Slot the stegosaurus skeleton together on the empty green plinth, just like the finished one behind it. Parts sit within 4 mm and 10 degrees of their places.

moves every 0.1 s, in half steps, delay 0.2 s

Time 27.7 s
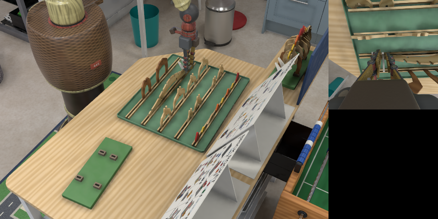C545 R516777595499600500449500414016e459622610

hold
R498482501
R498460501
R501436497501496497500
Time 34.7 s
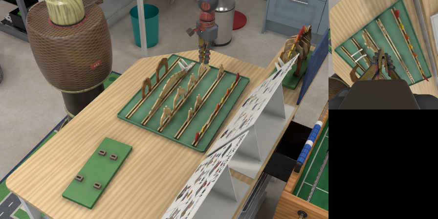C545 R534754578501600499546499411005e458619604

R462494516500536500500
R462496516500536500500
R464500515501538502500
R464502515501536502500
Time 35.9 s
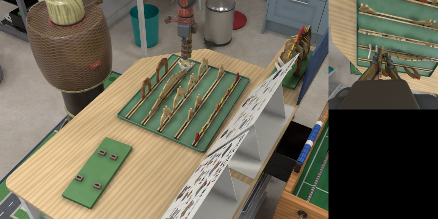C545 R512756588501600500466500406005e447608609

R485532506500520500500
R488532503
R494520502
hold
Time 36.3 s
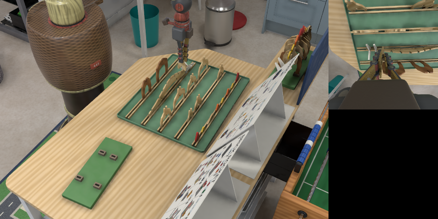C545 R509762589501600500449500414005e448610609

hold
R496500501
hold
hold
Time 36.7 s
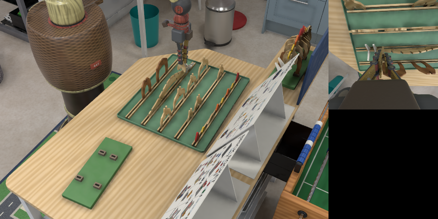C545 R509764589501600500449500414005e449612608

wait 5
R498502501500502500500
R498506501
R497510499497500499500
R497512499
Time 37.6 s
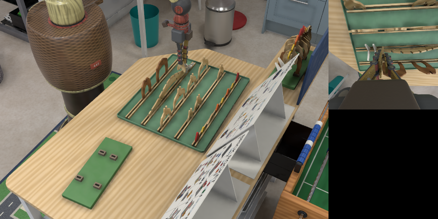C545 R508764589501600500449500414005e449612608

R497512499
R497510499
R496510501
R496512501
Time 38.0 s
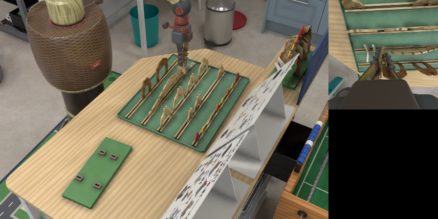C545 R509767589501600499449499414005e450613608

R496514501
R496516501
R496516501
R496516501
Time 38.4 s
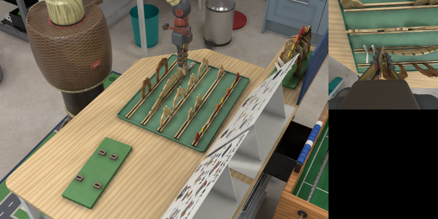C545 R509768589501600499449499414005e451614608

R496516501
R496516501
R496520501
R497518499
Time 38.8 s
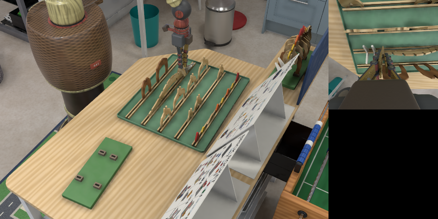C545 R509770589501600499449499414005e452615608

R496514501
R496508501
hold
hold
